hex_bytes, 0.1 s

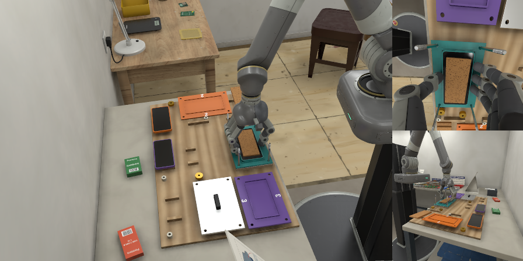R 116 908 993, -2 100 -2, -99 -2 -14, 65, tips 0 -45 176, 30 43 178, 0 43 178, -30 43 178. Base. Camera 966, -4 65 76, 100 7 0

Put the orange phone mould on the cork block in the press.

8018027BB80080080091E800800800800800800800800800800800800800800800
